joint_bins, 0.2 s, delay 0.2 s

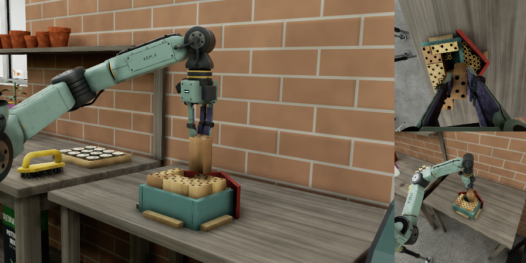R joints -34 108 71 87 -107 -109 34, 731 -110 191, 2 0 -100, 100 -5 2, 27. Torso joints 618. Base. Camera -19 -880 360, 69 71 -14, 72 -69 3

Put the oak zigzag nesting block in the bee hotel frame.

123 127 128 133 128 129 123 38 129 128 128 128
